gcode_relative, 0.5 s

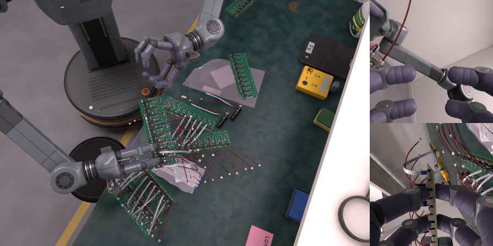R 775 113 157, -1 99 -14, -41 -13 -90, 0, tips 22 -6 174, 22 9 175, -22 11 174, -22 -5 174. L 561 147 284, 33 -94 4, -44 -11 89, 34, tips 22 26 156, 22 -26 156, -22 -27 156, -22 26 156. Camera 1043 115 1006, -36 13 -92, 32 95 1

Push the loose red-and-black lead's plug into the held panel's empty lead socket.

T1 G91 G1 X0.0 Y0.1 Z0.0
T2 G91 G1 X-1.5 Y-2.4 Z-15.0 A-4.9 B18.7 C6.4 S33.7
